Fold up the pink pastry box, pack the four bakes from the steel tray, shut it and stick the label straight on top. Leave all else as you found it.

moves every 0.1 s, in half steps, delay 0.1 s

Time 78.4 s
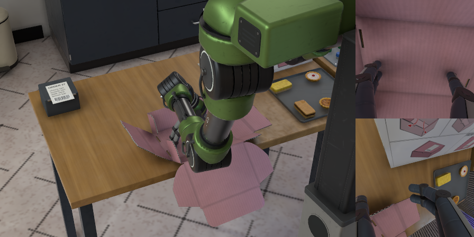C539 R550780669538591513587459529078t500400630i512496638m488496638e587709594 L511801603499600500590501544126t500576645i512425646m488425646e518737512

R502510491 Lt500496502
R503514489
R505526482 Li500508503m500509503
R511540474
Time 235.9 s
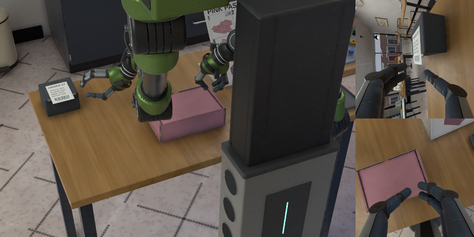C539 R526765624492594533599503514013t500484645i512514646m488515647e601744547 L422778641404529497529596498032t500525645i512476647m488477647e482734560

L479536500504508513500
L470528496501502510500
L462516496
L455508494
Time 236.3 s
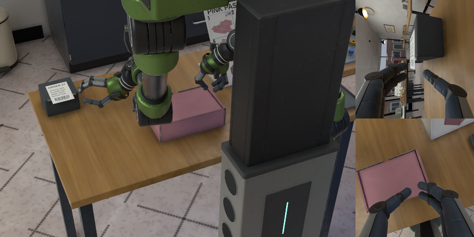C539 R526765625492594533599503514013t500484645i512514646m488515647e601744547 L418784642402521502521598499032t500525645i512476647m488477647e482736557

L451502495
L448502494
L453500495
L462500496
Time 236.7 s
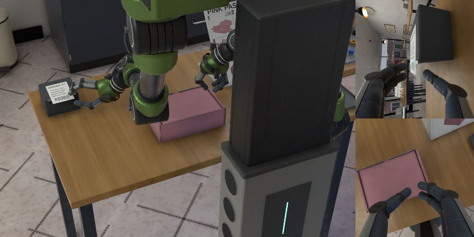C539 R526765625492594533599503514013t500484645i512514646m488515647e601744547 L409785641402521502521598499032t500525645i512476647m488477647e480735558

L479498498
hold
L499498498
hold
hold
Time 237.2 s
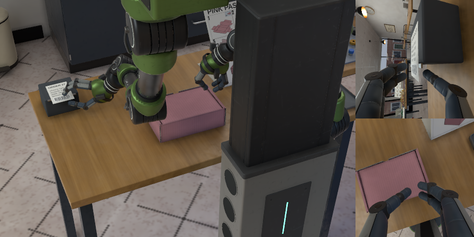C539 R526765625492594533599503514013t500484645i512514646m488515647e601744547 L405785641402521502521598499032t500525645i512476647m488477647e478735559

Lt500487500i500510500m500510500
Li500518494m500518494
Li500518494m500518494
Li500517493m500518493
Li500514495m500513495
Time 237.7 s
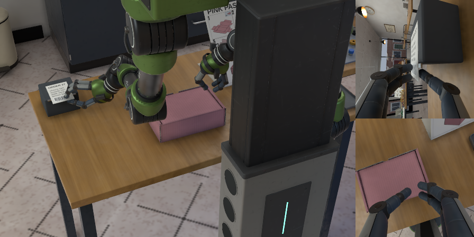C539 R526765625492594533599503514013t500484645i512514646m488515647e601744547 L405786641402521502521598499006t500514645i512490643m488491643e478735559

Li500510496m500509496
Li500512494m500512493
Li500514492m500515491
Lt500499500i500515491m500515490
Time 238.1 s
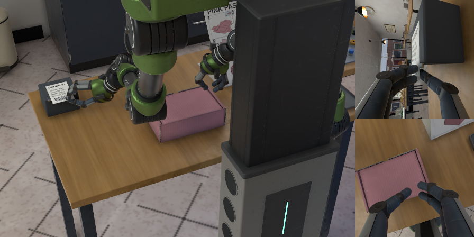C539 R526765624492594533599503514013t500484645i512514646m488515647e601744547 L405785641402521502521598499000t500513646i512499640m488500640e478734559

Lt500497500i500515489m500515489
Lt500495499i500515489m500515489
Lt500493498i500515489m500515489
hold
L503506497
L504502499495502497500
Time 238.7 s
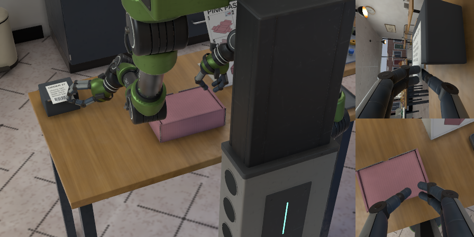C539 R526765624492594533599503514013t500484645i512514646m488515647e601744547 L405784641402521502521598500000t500515647i512503638m488503638e478734559

L504496499490502494500
L502488501486500494500t500496498i500502498m500501499
L502482501483500492500t500493497i500503498
L501476504481500493500t500490495
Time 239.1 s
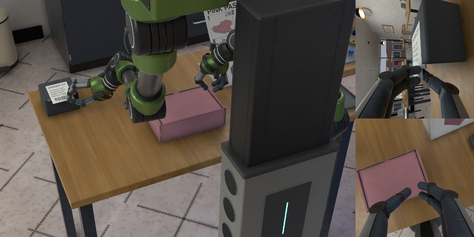C539 R526765625492594533599503514013t500484645i512514646m488515647e601744547 L405784641403523501523597494000t500516647i512504637m488505637e477734560

L502470506481500491500t500487494m500499501
L500468506481500491500t500485493
L500468508479500491500t500484492i500504498
L496466509479500491500
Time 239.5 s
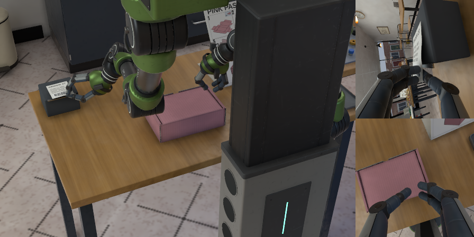C539 R526765625492594533599503514013t500484645i512514646m488515647e601744547 L405779642404528499528594483000t500514646i512503638m488502638e476732563

L495462512476500490500
L493456512476498490500t500498500i500503499m500505498
L493450512474496489500t500498501i500505499m500507497
L493442512474496489500t500497501i500506499m500510496
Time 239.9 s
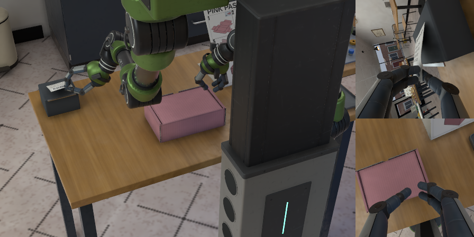C539 R526765625492594533599503514013t500484645i512514646m488515647e601744547 L404773644406533494533590470000t500514646i512502638m488502638e474728569

L493438512474498489500t500494500i500507498m500510495
L496440514476506490500t500491498i500507497m500509495
L500444516481518493500t500487495i500506495
L510452522490540494500
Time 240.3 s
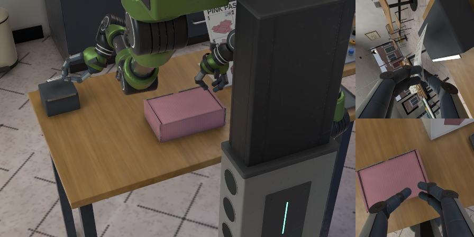C539 R526765625492594533599503514013t500484645i512514646m488515647e601744547 L403763647408538490539582457000t500516648i512505639m488505638e472722577

L522456525498560499500
L532464526500574500500t500494496i500498499m500498500
L541470526501580502500t500491494m500496499
L550478530501582502500t500491493i500497499m500495499
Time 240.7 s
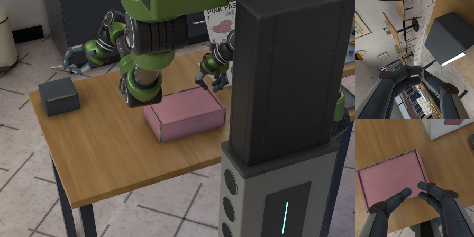C539 R526765625492594533599503514013t500484645i512514646m488515647e601744547 L406756652411540521523580444000t500516647i512504637m488504638e474728569

L556486530500582500500t500488493
L564490528500580500500t500488494i500502500m500501500
L569490522500580500500t500488496i500506500m500505500
L576492518500580500500
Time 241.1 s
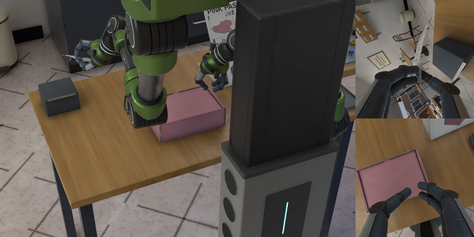C539 R526765625492594533599503514013t500484645i512514646m488515647e601744547 L418754659434540564491580440000t500512644i512500638m488500638e479737553

L580494513500580500500
L587496507500580500500
L592498501501582502500t500500502i500506497m500507498
L598498493501582502500i500508494m500510496
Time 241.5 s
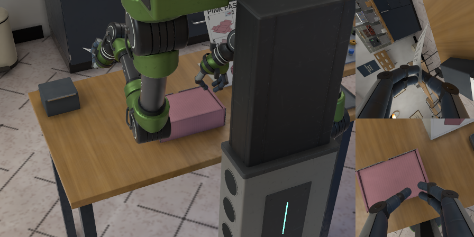C539 R526765625492594533599503514013t500484645i512514646m488515647e601744547 L431753662465541585468580449000t500513645i512501639m488500639e480740545

L600500486500582500500t500499502i500510493m500512495
L600500478498580501500t500496500i500510492m500512494
L603500473500580500500t500491497i500507495m500509494
L602502465500582500500t500486494i500503498m500505495
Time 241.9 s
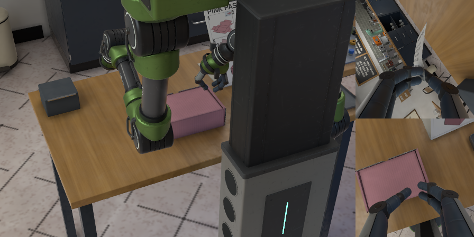C539 R526765625492594533599503514013t500484645i512514646m488515647e601744547 L449753660508541591447579469000t500518649i512508634m488507637e482742538

L602504457500582500500
L600504449500582500500t500493496i500495504m500496501
L598504441499582502500t500489494i500492507m500493502
L596504434499582502500t500487493i500491507m500492503
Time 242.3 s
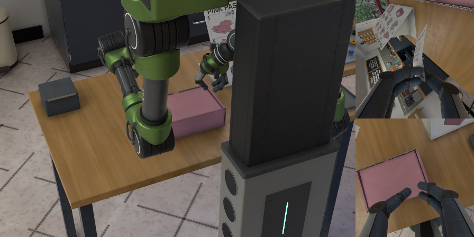C539 R526765625492594533599503514013t500484645i512514646m488515647e601744547 L468754652549541577439579496000t500516647i512505636m488505637e482743534

L592504428499582502500t500486492i500493506m500493503
L586504420500582500500t500487492i500499501m500499501
L580504415500582500500t500489495i500506497m500505499
L571504414500580500500
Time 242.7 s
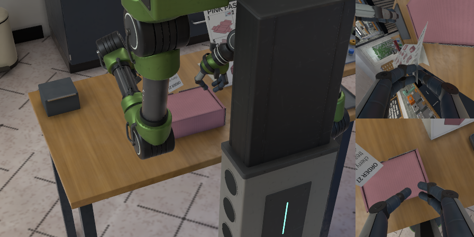C539 R526765625492594533599503514013t500484645i512514646m488515647e601744547 L484755639578542546443578525000t500509642i512495643m488496640e482743533

L561504421498572501500
L541502445498550501500
hold
L507500490
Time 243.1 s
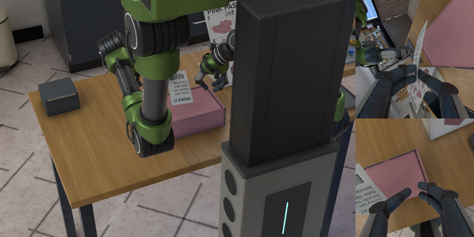C539 R526765625492594533599503514013t500484645i512514646m488515647e601744547 L494756627589543513456578544000t500509643i512496642m488497641e482743534

hold
hold
hold
hold
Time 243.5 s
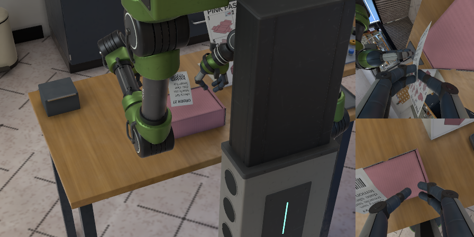C539 R526765625492594533599503514013t500484645i512514646m488515647e601744547 L494756626590543512457578545000t500509643i512496642m488497641e482743535

Lt500512500i500489502m500487503
Lt500512499i500487503
Lt500511497i500481506m500482506
Lt500512498i500481505m500481505
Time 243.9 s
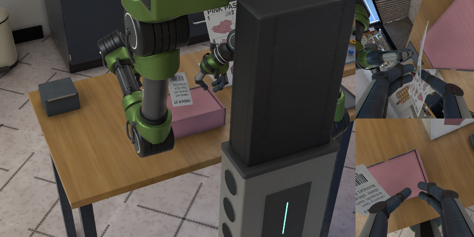C539 R526765625492594533599503514013t500484645i512514646m488515647e601744547 L494756626590543512457578545013t500518642i512487644m488488643e482743535

Lt500508500i500481504m500481504
Lt500504503i500480503m500481503
Lt500498504i500480501m500480501
Lt500498503i500480500m500480500
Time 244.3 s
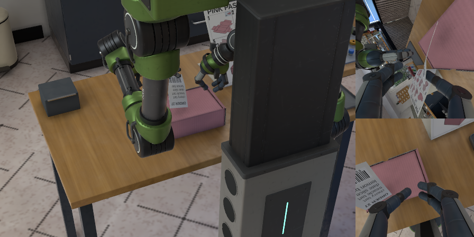C539 R526765625492594533599503514013t500484645i512514646m488515647e601744547 L494756626590543512457578545044t500526642i512465650m488466649e482743535

Lt500499502i500480498m500480499
Lt500501501i500480497m500480497
Lt500501502i500480496m500480496
Li500480495m500480495
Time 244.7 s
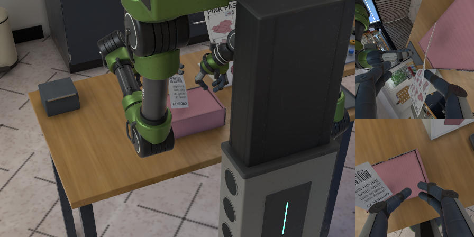C539 R526765625492594533599503514013t500484645i512514646m488515647e601744547 L494756626590543512457578545066t500525645i512441648m488442647e482743535

Li500480493m500480494
Lt500500501i500481491m500481492
Lt500501502i500483492m500484493
R497500497498500507500 L500504500500504494500i500487494m500488494
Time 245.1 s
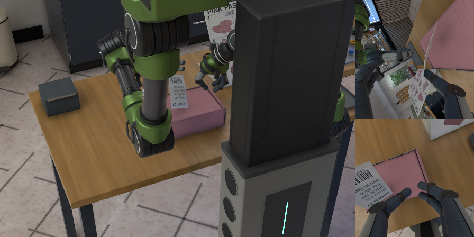C539 R526765625492594533599503514013t500484645i512514646m488515647e601744547 L494756626590543512457578545090t500526647i512418641m488419640e482743535

R488504495495502518500 L499510502500508484500i500492496m500492496
R479508493490504530500 L495520505500514471500t500500502i500492496m500493497
R473512491486506539500 L494526508499518461500t500500501i500493495m500494497
R470514490483508544500 L492530508500522456500i500494496m500495497
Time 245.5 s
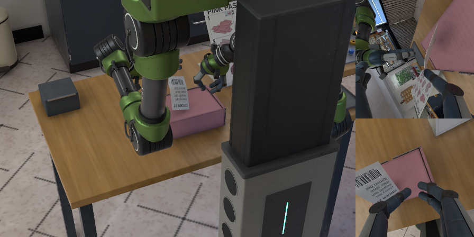C539 R523766624479594529598518512013t500484645i512514646m488515647e602743544 L494758627595530505471583547105t500527650i512404634m488406634e480742538

R470516490482508549500 L492530508500522454500m500495497
R471512492484506546500 L494528508501520458500
R475512492486506539500 L496524507500516463500m500497498
R481508493491504527500 L497516505499512475500
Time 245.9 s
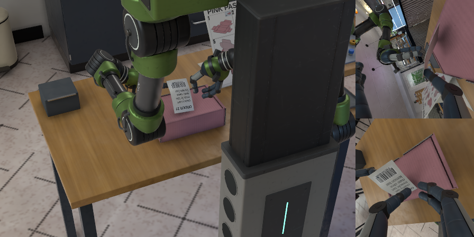C539 R518769622459588521591541505013t500484645i512514646m488515647e603742540 L493762628600507494497587549108t500527649i512401632m488401631e476740544

L499508502500506485500
hold
R501500498501500502500 L501500498
hold
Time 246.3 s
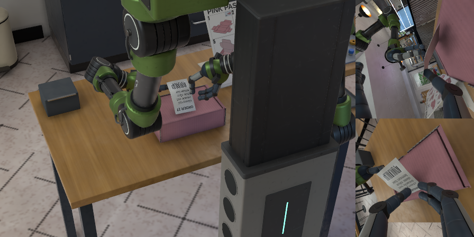C539 R516769622451585519587549503013t500484645i512514646m488515647e604742538 L492764629599497490507587549109t500527649i512401631m488401631e473738549

hold
hold
L499500498501504498500
L497500497502508493500
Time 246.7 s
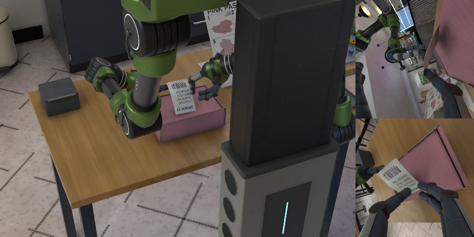C539 R516770622451585519587550503013t500484645i512514646m488515647e604742538 L492764629599498490507587549109t500527649i512401631m488401631e473738549

L496500495503510489500
L496500495503512487500
L496500495503512489500
L496500495504510491500
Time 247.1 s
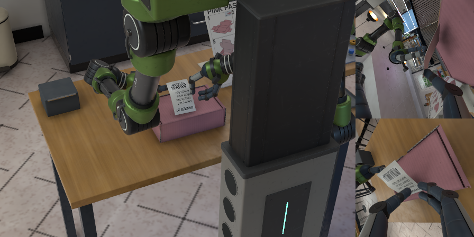C539 R516770622451585520587550503013t500484645i512514646m488515647e604742538 L492764628598492484515586549109t500527649i512401631m488401631e472737552

L497500497502506493500
hold
hold
L501498498
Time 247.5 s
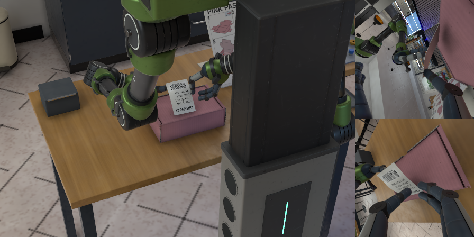C539 R516770622451585520587550503013t500484645i512514646m488515647e604742538 L491764628597488480521584550109t500527649i512401631m488401631e470735555

hold
R499498498498500501500
R495500497495498504500 L501502502496500499500
R488504495490494507500 L502508506491502496500
R481506493486490508500 L500512508486502496500
R478508494482488511500 L499514511488504495500
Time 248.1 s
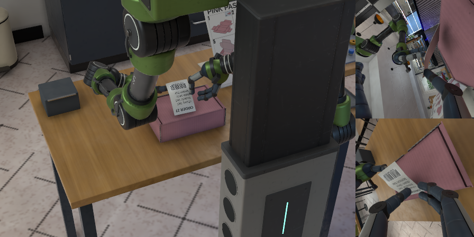C539 R515770621449584517586551502013t500484645i512514646m488515647e603742539 L491765628597487480521585548109t500527649i512401631m488401631e470735556

R478508494482488509500 L498516509
R479510491482488509500 L500516506502502501500
R481512493483488505500 L501520502514500506500
R483516492484490502500 L500520500526500509500
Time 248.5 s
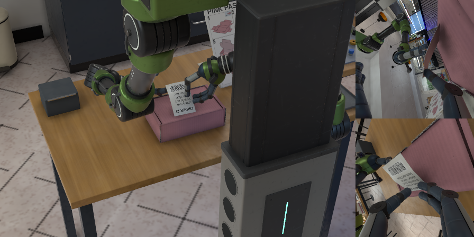C539 R511771620444583504583556502013t500484645i512514646m488515647e600743544 L491768630596484479524587543109t500527649i512401631m488401631e468732560

R484518494486490502500 L500522500533500514500
R486522494485490500500 L499522502538500516500
R488522495487490499500 L501520502538500516500
R489522497487492499500 L500516500532500512500
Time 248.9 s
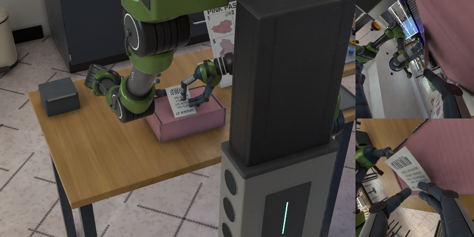C539 R508775619443582493582558502013t500484645i512514646m488515647e597744548 L490772630597494477518580557109t500527649i512401631m488401631e469733559

R488522495490494501500 L501508498521500509500
R488522495492494500500
R490522494494494500500 L501500498
R491518496494496500500
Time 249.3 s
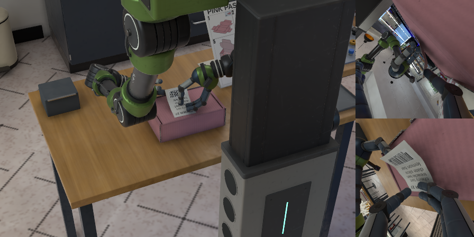C539 R506779618443581485582558502013t500484645i512514646m488515647e595745552 L490774631597504477514571569109t500527649i512401631m488401631e470734557

R493514496
R495512495498498499500
hold
Ri500504502
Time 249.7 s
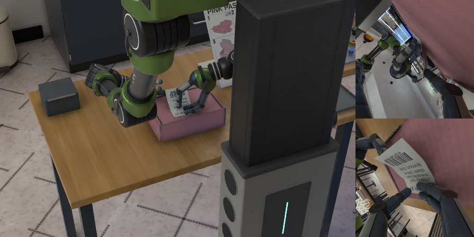C539 R504781618444581482582557502011t500484645i512511645m488514646e594745554 L490774631597504477513571569109t500527649i512401631m488401631e470734557

hold
Ri500506503
Ri500507503m500502501
Ri500508503
